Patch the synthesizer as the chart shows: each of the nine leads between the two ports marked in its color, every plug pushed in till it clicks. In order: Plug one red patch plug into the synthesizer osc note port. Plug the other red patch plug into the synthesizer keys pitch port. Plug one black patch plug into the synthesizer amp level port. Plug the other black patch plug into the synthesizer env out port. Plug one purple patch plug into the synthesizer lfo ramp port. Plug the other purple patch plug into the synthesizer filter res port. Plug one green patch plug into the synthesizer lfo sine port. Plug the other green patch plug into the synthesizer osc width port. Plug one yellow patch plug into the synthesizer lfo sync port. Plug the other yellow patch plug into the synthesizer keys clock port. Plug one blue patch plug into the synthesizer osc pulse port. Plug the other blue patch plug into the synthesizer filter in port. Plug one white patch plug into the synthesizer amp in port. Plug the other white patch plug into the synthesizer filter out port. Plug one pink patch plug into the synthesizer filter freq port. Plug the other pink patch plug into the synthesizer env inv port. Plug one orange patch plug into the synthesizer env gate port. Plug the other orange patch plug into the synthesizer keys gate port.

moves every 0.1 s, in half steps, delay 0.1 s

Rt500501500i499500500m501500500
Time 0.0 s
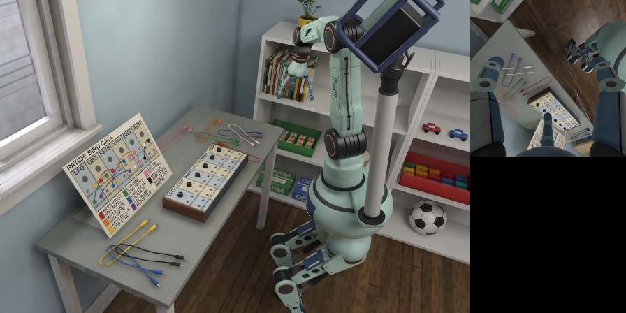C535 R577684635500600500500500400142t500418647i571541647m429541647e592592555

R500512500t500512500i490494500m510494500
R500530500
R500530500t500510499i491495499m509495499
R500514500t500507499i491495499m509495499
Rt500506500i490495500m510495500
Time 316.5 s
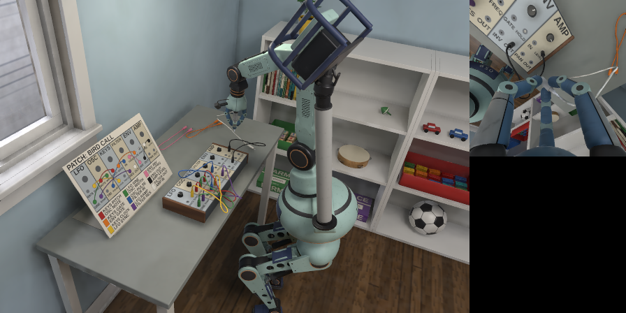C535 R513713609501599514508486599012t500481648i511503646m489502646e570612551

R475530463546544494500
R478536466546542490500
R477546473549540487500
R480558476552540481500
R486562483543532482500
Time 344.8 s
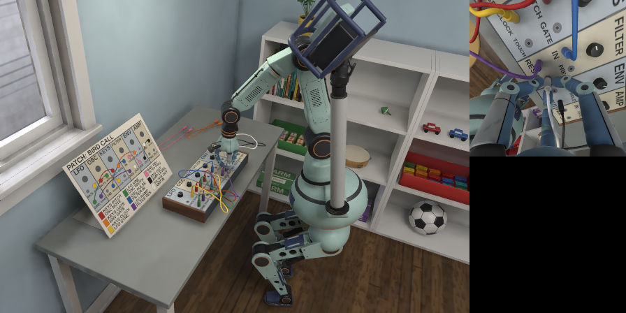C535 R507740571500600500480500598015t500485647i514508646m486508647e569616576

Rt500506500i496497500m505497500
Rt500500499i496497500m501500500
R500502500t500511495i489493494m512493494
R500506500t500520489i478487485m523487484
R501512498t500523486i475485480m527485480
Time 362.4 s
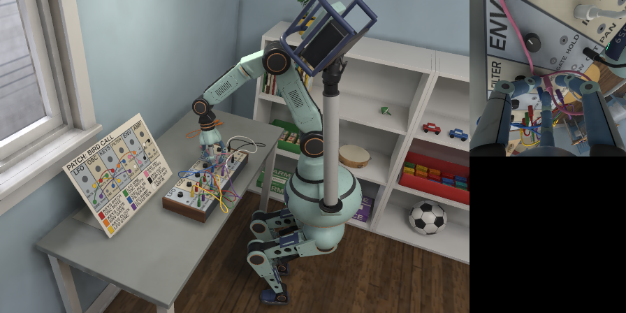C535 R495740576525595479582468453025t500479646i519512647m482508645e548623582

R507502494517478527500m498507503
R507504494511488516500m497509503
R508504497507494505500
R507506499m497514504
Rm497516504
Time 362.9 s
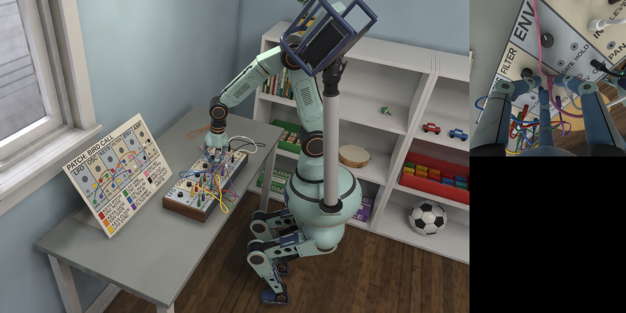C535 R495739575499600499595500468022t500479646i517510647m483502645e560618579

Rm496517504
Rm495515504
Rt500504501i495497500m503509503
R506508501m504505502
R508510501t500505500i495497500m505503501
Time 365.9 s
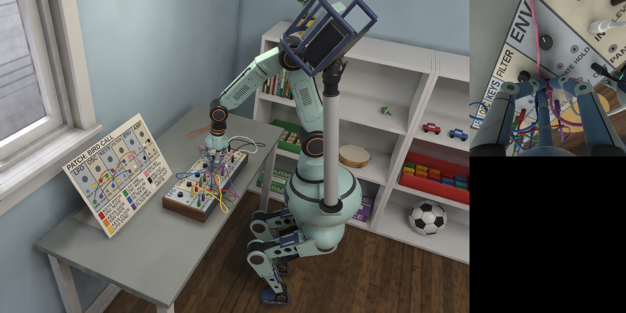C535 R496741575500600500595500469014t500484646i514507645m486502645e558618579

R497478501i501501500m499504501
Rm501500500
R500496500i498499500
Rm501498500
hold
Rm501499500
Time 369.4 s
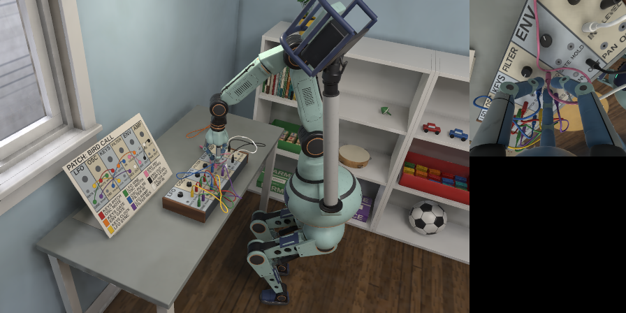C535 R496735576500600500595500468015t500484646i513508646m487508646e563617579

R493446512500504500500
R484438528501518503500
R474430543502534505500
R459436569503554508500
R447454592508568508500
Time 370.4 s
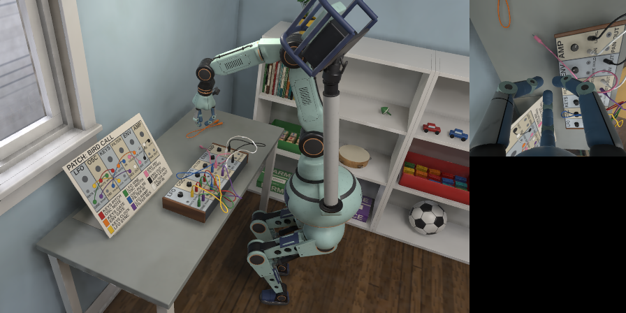C535 R478711606494599510544512411018t500483646i515508647m485509646e559618583

R452582575516580503500
R468600549514566502500
R482598525511548500500
R493584512507532499500
R495566507504518500500
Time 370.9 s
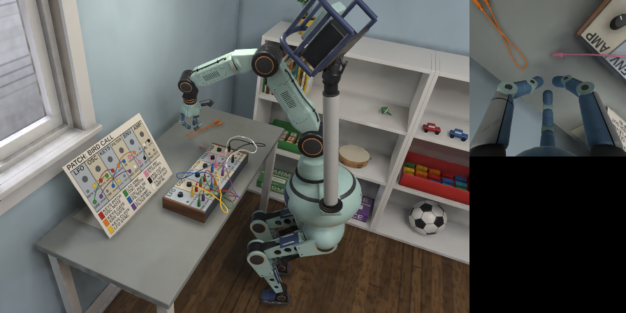C535 R466729627506597523475524406018t500483646i515508647m485509646e536632591

R497542503502508501500
R499526502
R500512500
R500506500
hold
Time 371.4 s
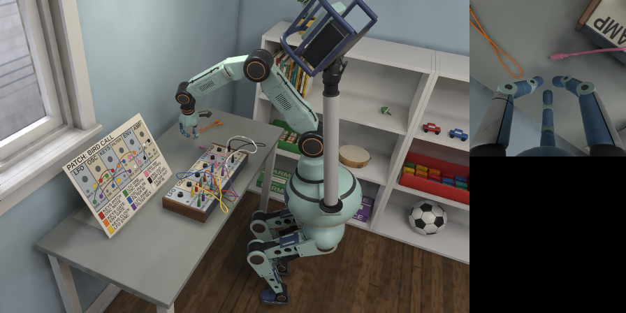C535 R466742628510596525464527411018t500483646i515508647m485509646e531637592

hold
hold
R515498500500502500500t500505500i495498500m504498500
R527498503497508501500
R524498504491528505500t500505500i495497500m504497500
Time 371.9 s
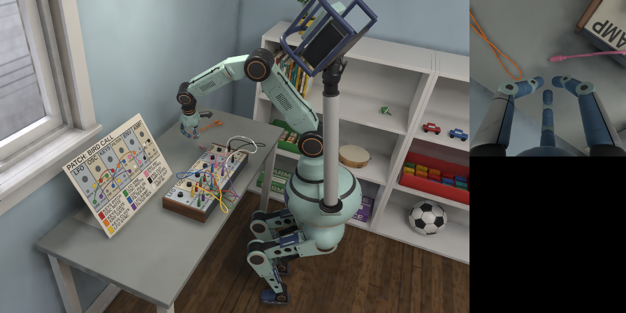C535 R468742628510596524463526411014t500485646i513508647m487508647e531636592

R512500503485548509500t500503499i496497498m504498498
R507500503482562512500t500508496i489493494m511494494
R509500504483568514500t500500501i500500501m501500500
R509498504485566515500i503502502m498501502
R508498501487558514500
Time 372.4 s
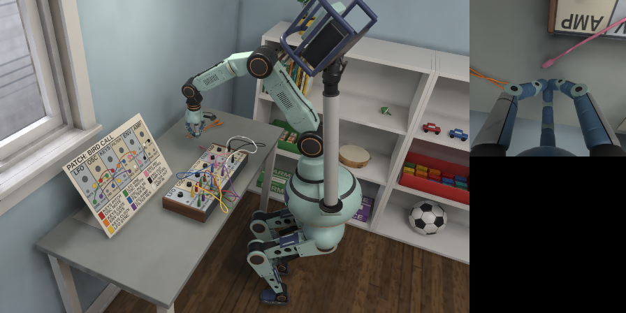C535 R471742629508599508426512434001t500491645i507504645m493504644e534635596

R508500501493544512500t500499500
R512500503496530509500
R516498503498516505500
R517498501
R513500501
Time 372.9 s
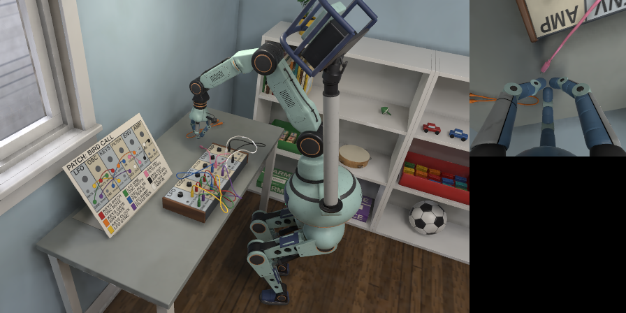C535 R474742629500600500406500466007t500489647i510506647m491506646e539632597

R506500501
R503500499
hold
R500500500
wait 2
R500508500
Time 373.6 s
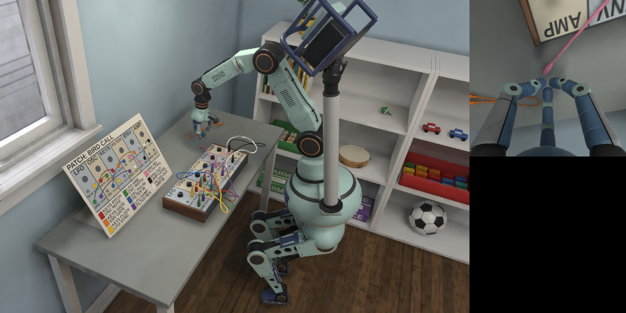C535 R476742629500600500406500465007t500488647i510506647m491506646e540631596

R501518498
R501530498
R501538498
R501544498
R503546499
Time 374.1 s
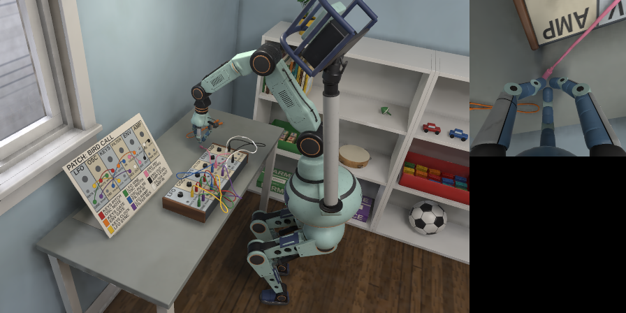C535 R476748629500600500406500465007t500488647i510506647m490506646e538633597

R501538498
R501524498
R500516500
R500510500
hold
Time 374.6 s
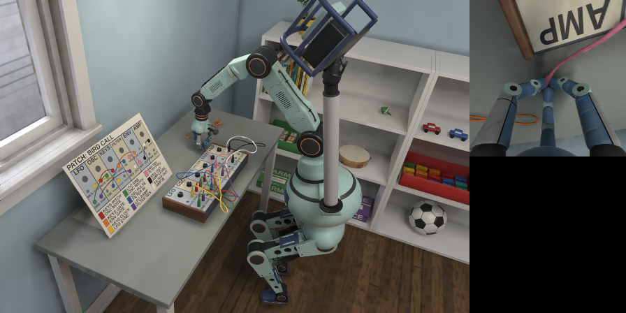C535 R476757628500600500406500465007t500488647i510506647m491506647e534636599

R502504501
hold
Ri499499499m500499500
Rm500498500
hold
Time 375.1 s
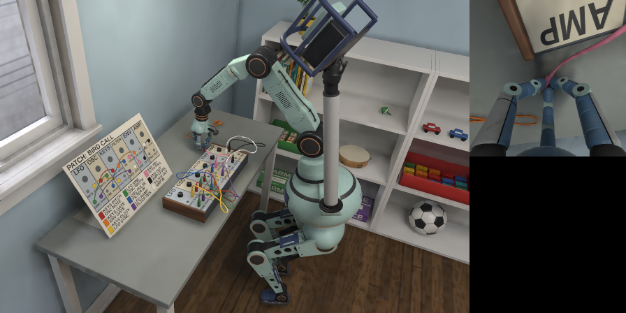C535 R476757628500600500406500465007t500489646i510506647m490507647e534636599

hold
R493502497i499498500
R484502493
R471502485
R462502481
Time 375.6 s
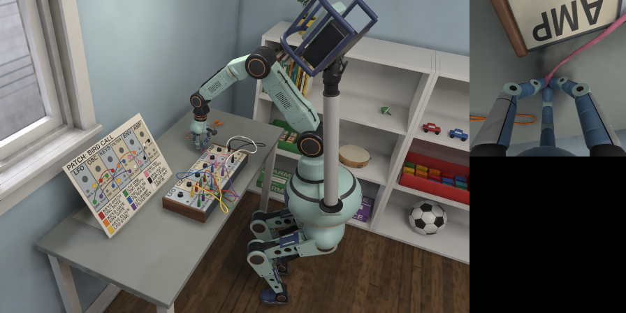C535 R475757628500600500406500465007t500488647i510506647m490505647e533637599

R467504481t500501501m500501500
R475502487
R484502491t500501500
R492504494
R495500498i500500499
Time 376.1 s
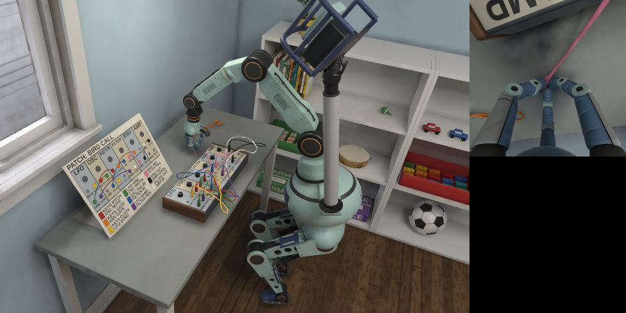C535 R467757624500600500406500465006t500488647i510505647m490506647e530640598

R496494498
R498482499
R500472500
R500478500i500500501
hold
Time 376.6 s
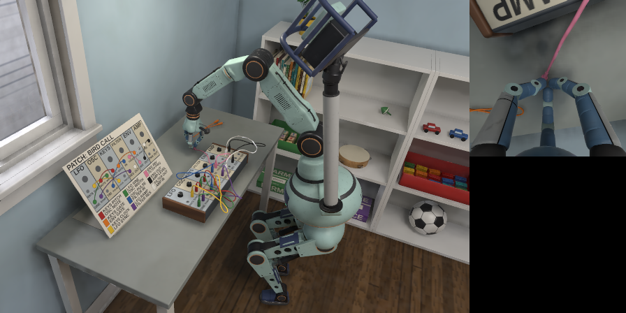C535 R467753624500600500406500465006t500489647i509505646m490506647e531638597

R500500500
hold
R500496500t500494500i505503500m495502500
R500476500
R498456499m496502500
R492462494501494498500
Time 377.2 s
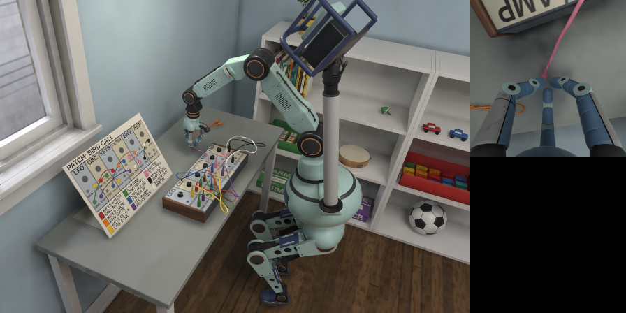C535 R466750624500600500406500465013t500485647i513507647m487507647e532637597

R485480489502484496500
R485492489502462495500
R492496494506440492500
R495498496508430491500
R497500497508428491500
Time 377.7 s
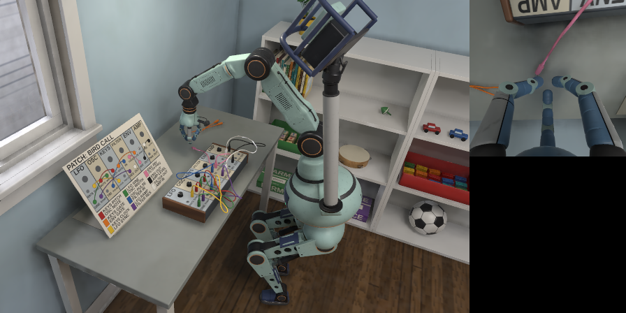C535 R464744622503600503419504441017t500483647i515508647m486508647e532637595

R497500497510428491500
R498500495511428494500
R500498496512428497500
R500498496514428497500
R499498497513428499500
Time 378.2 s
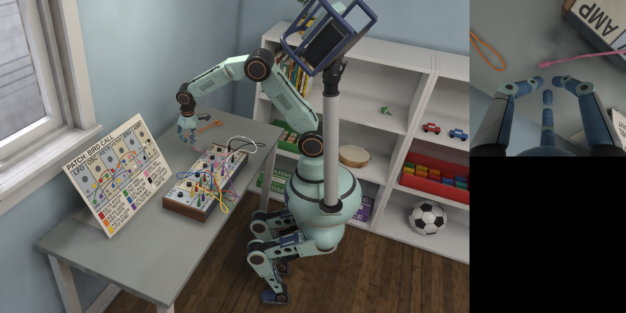C535 R463744621504599516475516404017t500483647i515508647m486508647e532636591

R499498497513430501500
R497498497510444502500
R498498495508460501500
R494494493504478500500
R491492492
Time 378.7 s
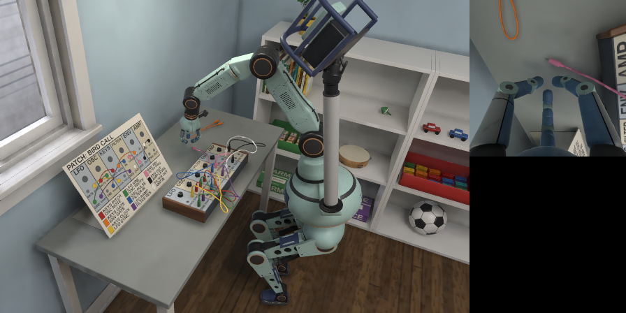C535 R463744621492597524527525407017t500483647i515508647m486508647e536632589

R490496493
hold
hold
hold
hold
R515514511500490500500
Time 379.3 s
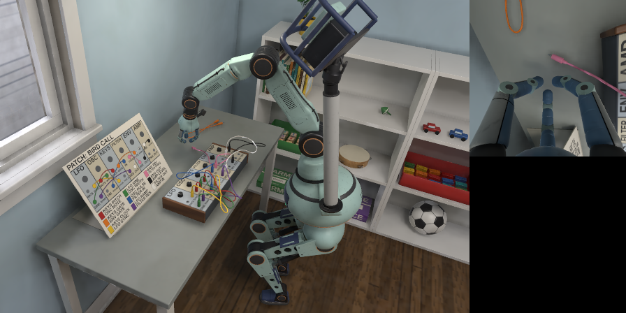C535 R461742619491596525533527409017t500483647i515508647m486508647e536632588

R530530522500478500500
R534544526500476500500
R532550523500478500500
R520546513500486500500
R510538507500492500500
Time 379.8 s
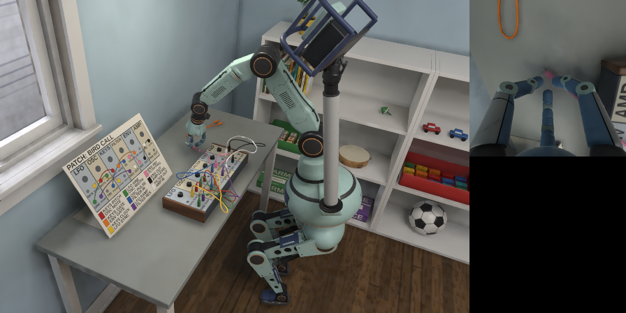C535 R468752624487596523549526417017t500483647i515508647m486508647e536632591

R504526502
R502516501
R500508500
R500504500
hold
hold
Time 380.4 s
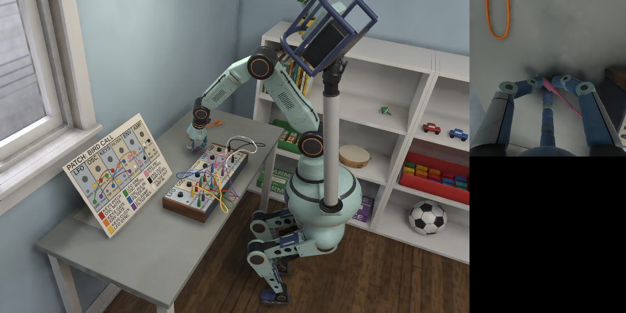C535 R469757625486596523550527418017t500483646i515508647m486508647e534634592

R499504502
hold
R498504504
hold
R499504502
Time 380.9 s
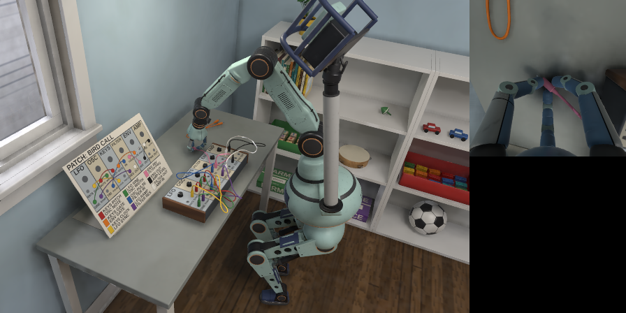C535 R468757625486596523550527418017t500484646i515508647m486508647e534634592

Rt500499501
R500504500
hold
hold
Rt500498501
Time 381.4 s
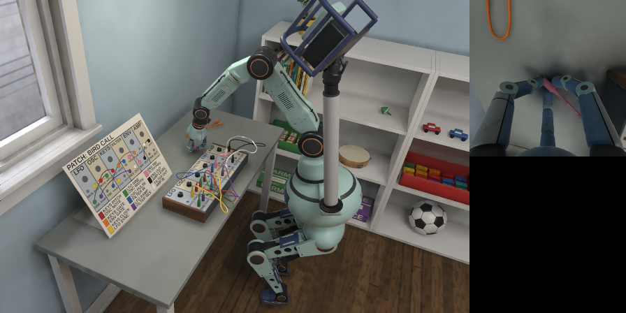C535 R468758625486596523550527418017t500484646i515508647m486508647e534634592

Ri486492494m514492494
hold
Ri485492493m513492494
Ri483492491m516493492
hold
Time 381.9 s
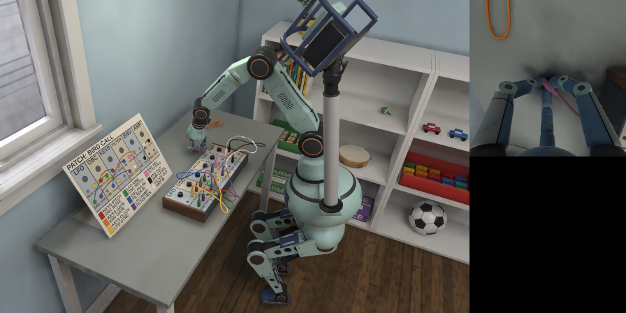C535 R468758625486596523550527418012t500482647i512505646m489504646e534634592

Rt500501500i484494492
hold
hold
hold
hold
R503484497
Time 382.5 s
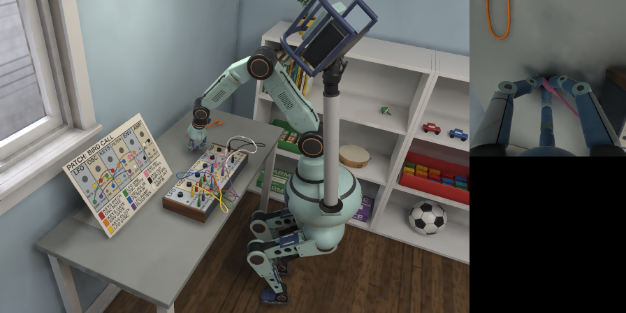C535 R468758625486596523550527418012t500481647i512504647m489503646e534634592

R508460492498500499500
R512432488491502496500
R518410484484502491500
R519398482478502486500
R520396478472502484500i484496492
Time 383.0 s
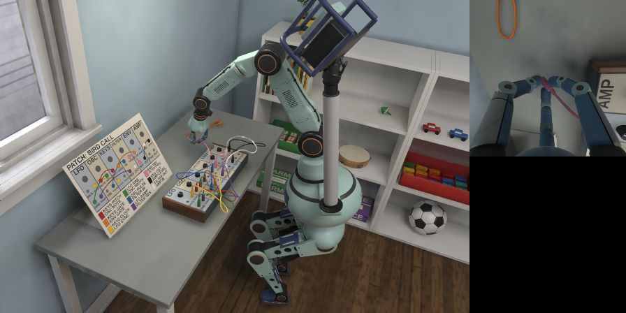C535 R470747623488597519550522416012t500481648i512503646m489502646e542628590

R525398474467502481500
R531400470465502480500
R540416459464502478500
R551434444462502477500
R563454431459502478500
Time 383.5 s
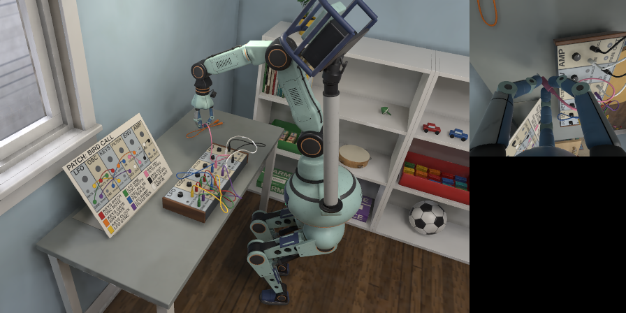C535 R478720615503600492550492414012t500481648i512503646m489502646e550623590

R571474426459502478500
R572494425459502478500
R574506421461502479500
R570526426465502480500
R565546430467502481500
